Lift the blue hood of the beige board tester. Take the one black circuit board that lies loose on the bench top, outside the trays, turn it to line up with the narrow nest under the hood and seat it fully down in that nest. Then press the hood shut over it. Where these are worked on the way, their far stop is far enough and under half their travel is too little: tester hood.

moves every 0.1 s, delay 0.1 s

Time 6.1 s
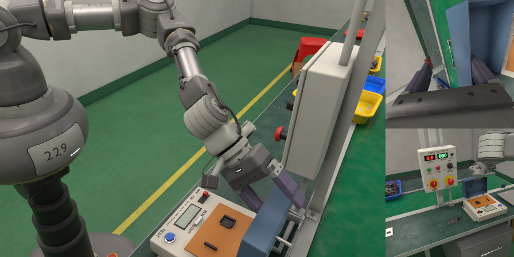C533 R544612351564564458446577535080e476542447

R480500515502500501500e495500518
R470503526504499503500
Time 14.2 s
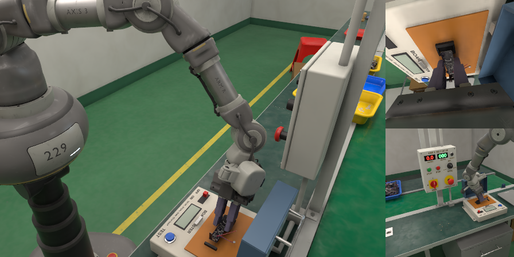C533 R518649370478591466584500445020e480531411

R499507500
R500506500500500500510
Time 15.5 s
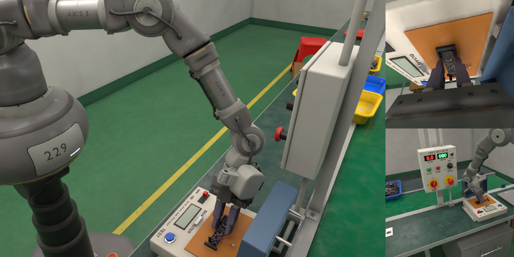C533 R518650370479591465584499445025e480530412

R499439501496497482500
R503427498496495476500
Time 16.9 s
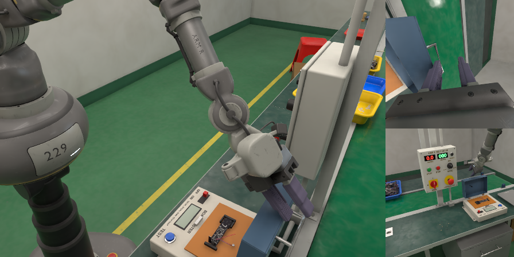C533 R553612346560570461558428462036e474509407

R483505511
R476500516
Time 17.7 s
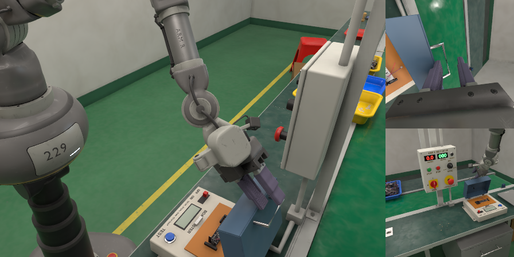C533 R535611358561569461558428462034e471502420

R458528528
R461529525501500503500
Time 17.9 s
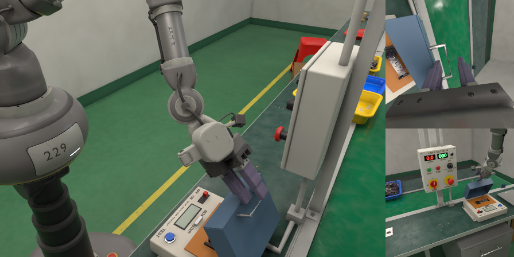C533 R528615362560570462559429461036e472503424

R464530523501500502500
R468533521501501502500
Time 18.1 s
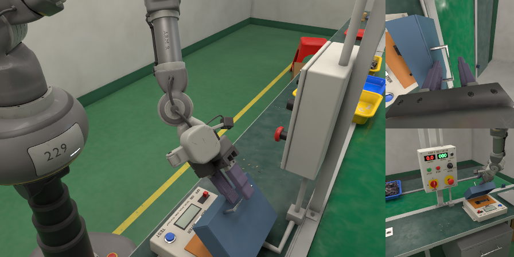C533 R524618365560571462559429461036e472505427

R473534517501500502500
R478532514501500502500e509527512
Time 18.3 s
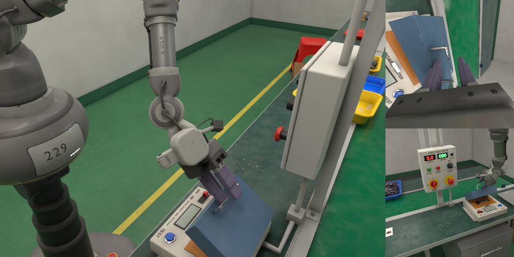C533 R519623368559571462560430461036e474508429

R484529511e508524509
R488525508
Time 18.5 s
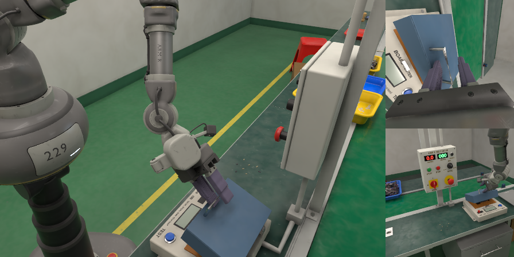C533 R516628370558572462560431461036e475512431

R491520506
R493516504
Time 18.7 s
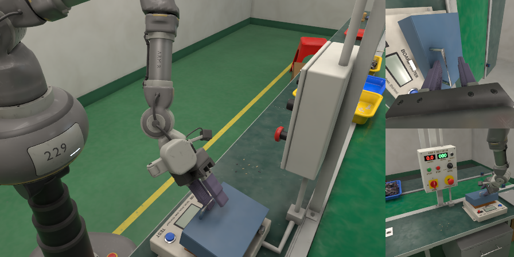C533 R514633371558572463561431460036e476515432

R495513503
R497511502
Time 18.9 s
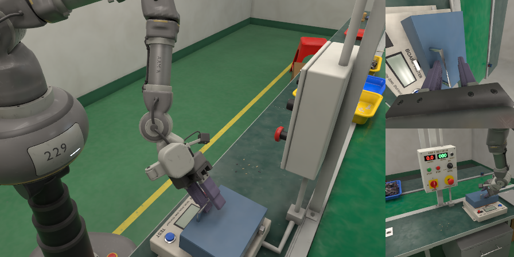C533 R513635372558573463561431460036e476517432

R499508501
hold
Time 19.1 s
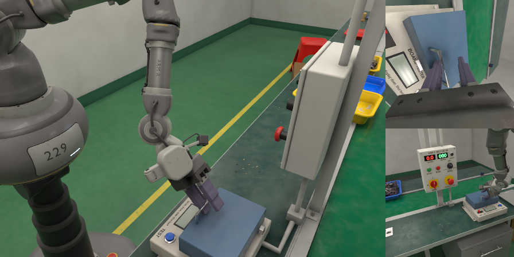C533 R513636372558573463561431460036e477518432

hold
R500503500501500501500
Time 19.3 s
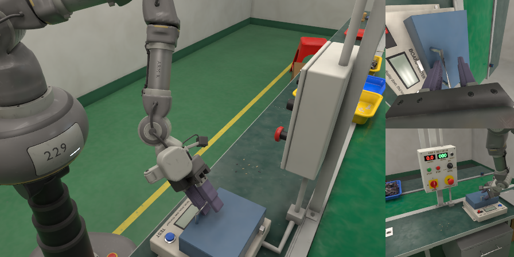C533 R513636372558572463561431460035e477518432

hold
hold
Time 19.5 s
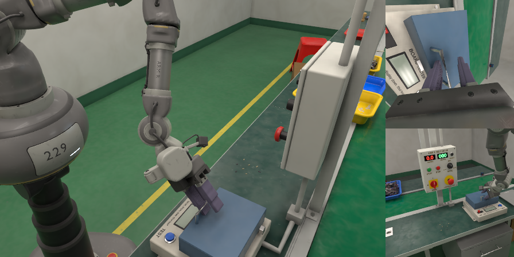C533 R513636372558573463561432460035e477518431

hold
R499500501
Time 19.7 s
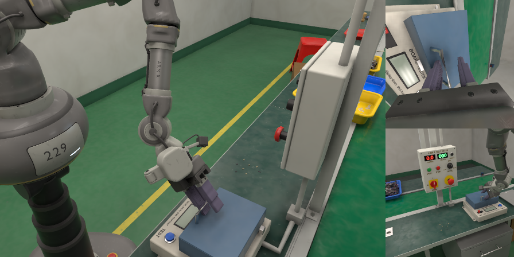C533 R513636372558573463561432460035e477518431

R497496502
R492488506
R485478510500500500525e491479512
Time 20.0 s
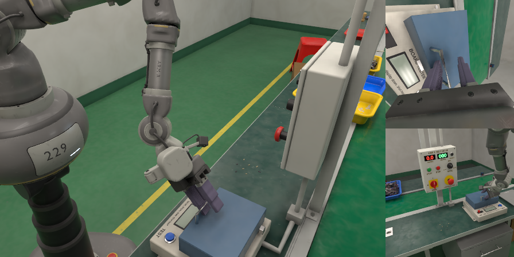C533 R512636372557573463561432460036e476517431

R477465515e486466517
R472456518e480457520
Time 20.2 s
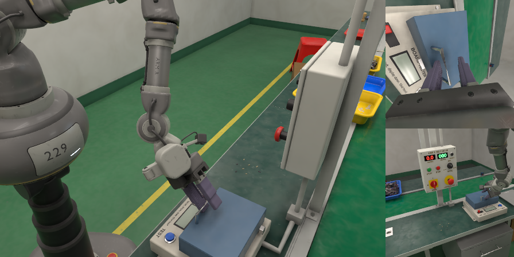C533 R510633374557573463561432460036e475513434

R468450521
R468450521
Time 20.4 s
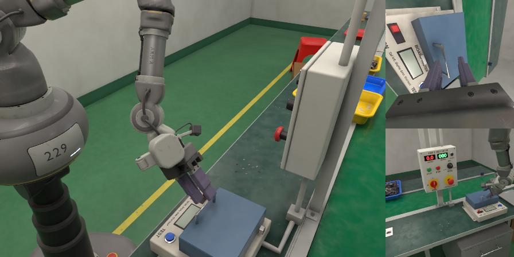C533 R506626376558573463561432460046e471506437

R472458518
R479468513
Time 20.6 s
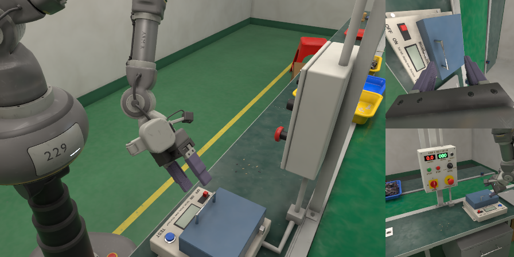C533 R501619380558573463561432460060e467498439

R488481508
R494490504
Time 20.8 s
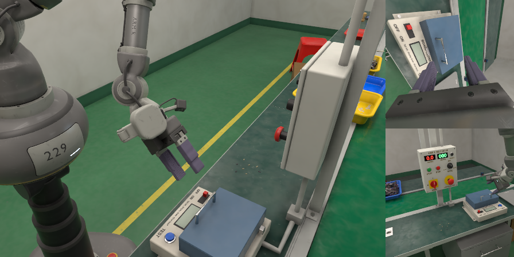C533 R498614382558573463561432460060e464494439

hold
hold
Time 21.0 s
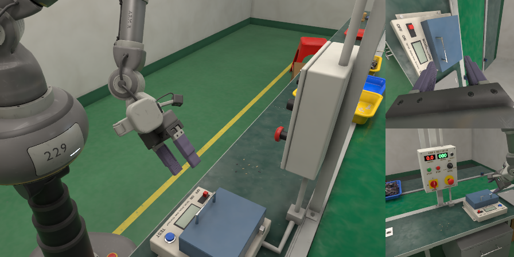C533 R497612382557573463561432460060e464493440

hold
hold
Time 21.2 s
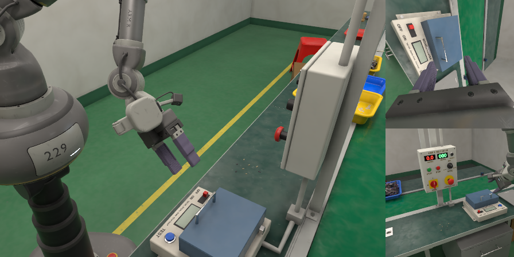C533 R497612382557573463561432460060e463493440

hold
hold
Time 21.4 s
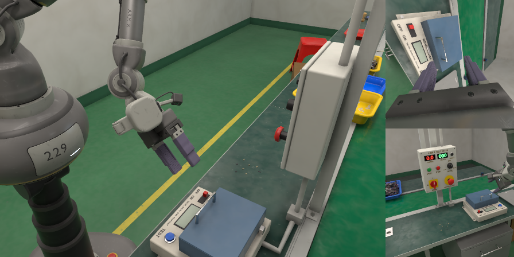C533 R497612382557573463561432460060e463493440

hold
hold
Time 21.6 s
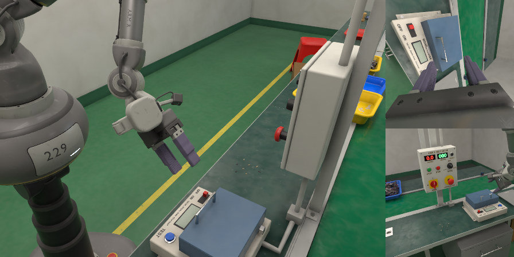C533 R497612382557573463561432460060e463493440

hold
hold
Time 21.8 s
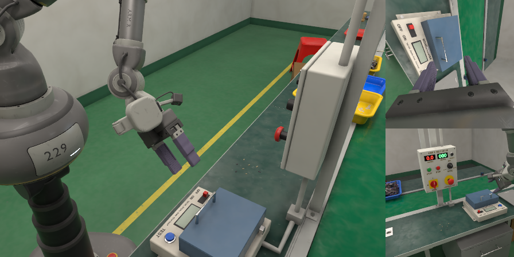C533 R497612382557573463561432460060e463493440

done
